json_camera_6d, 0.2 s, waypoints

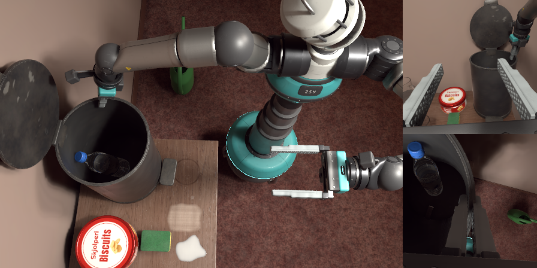R -276 -91 974, -34 32 88, -13 -95 30, 6. L 155 76 725, -100 -2 4, 3 -95 31, 80. Camera 1227, 1 -32 -95
{"right": {"position": [-0.276, -0.091, 0.974], "rotation": [-0.930, 0.014, -0.366, -0.131, -0.946, 0.296], "gripper": 0.006}, "left": {"position": [0.155, 0.076, 0.725], "rotation": [-0.030, -0.310, -0.950, 0.031, -0.951, 0.309], "gripper": 0.080}}

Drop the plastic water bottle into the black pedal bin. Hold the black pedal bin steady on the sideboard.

{"right": {"position": [-0.276, -0.091, 0.974], "rotation": [-0.928, 0.023, -0.372, -0.145, -0.942, 0.303], "gripper": 0.000}, "left": {"position": [0.206, 0.093, 0.703], "rotation": [-0.021, -0.310, -0.950, 0.040, -0.950, 0.309], "gripper": 0.080}}
